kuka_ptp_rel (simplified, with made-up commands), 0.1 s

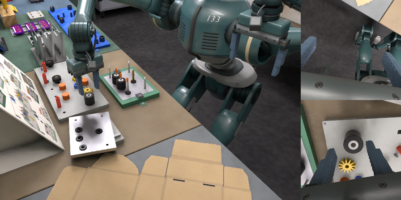R joints 114 26 -116 82 -66 79 -37, 526 -142 80, 0 0 -100, 100 -8 0, 50. L joints 156 66 -115 111 -52 115 -133, 309 319 284, 0 0 -100, 0 -100 0, 110. Torso joints 254. Base. Camera 970 606 657, -57 -57 -60, -71 70 0

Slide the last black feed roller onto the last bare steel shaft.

R: PTP_REL {A1 -0.05, A2 -0.03, A3 0.00, A4 -0.21, A5 0.09, A6 0.11, A7 0.12}
